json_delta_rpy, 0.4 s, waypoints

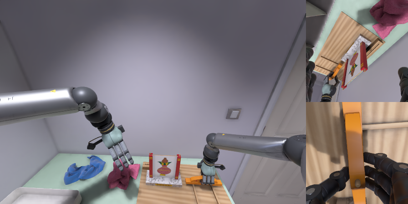R 532 -395 86, 1 -1 -100, -98 19 -1, 14, tips 0 -16 144, 23 16 146, 0 16 146, -23 16 146. L 531 81 385, 9 -28 -96, 95 33 0, 126, tips 0 76 145, 23 -74 147, 0 -74 147, -23 -74 147. Base. Camera 148 -14 780, 92 -12 -36, -13 -99 0

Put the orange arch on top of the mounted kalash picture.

{"right": {"position": {"x": -25.6, "y": 69.5, "z": 140.1}, "rotation": {"roll": 0.2, "pitch": 0.6, "yaw": 0.1}, "grip": 0.00, "thumb": {"thumb_x": 0.0, "thumb_y": 24.1, "thumb_z": -11.9}, "index": {"index_x": 0.0, "index_y": -13.4, "index_z": -4.9}, "middle": {"middle_x": 0.0, "middle_y": -13.2, "middle_z": -4.7}, "ring": {"ring_x": 0.0, "ring_y": -12.7, "ring_z": -4.5}}, "left": {"position": {"x": -0.4, "y": 0.1, "z": 0.2}}, "base": {"forward": -0.1, "left": 0.1, "turn_left": 0.0}}
